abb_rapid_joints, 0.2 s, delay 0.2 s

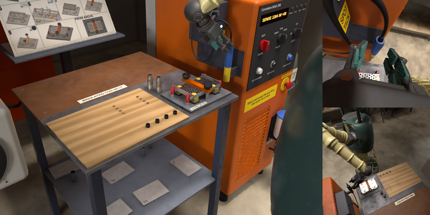R joints 157 33 5 117 -71 -85 152, 561 -513 196, -29 -62 -73, -90 44 -1, 56. Torso joints 576. Camera 123 692 646, 45 -73 -52, -85 -52 -1
MoveAbsJ [157.1,32.7,4.5,117.2,-71.5,-84.7,151.5], vmax, fine, tool0;
g_MoveTo 56.0;
Set_torso [576.2];

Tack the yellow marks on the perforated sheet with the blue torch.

MoveAbsJ [156.2,31.6,4.1,116.2,-70.2,-85.3,152.4], vmax, fine, tool0;
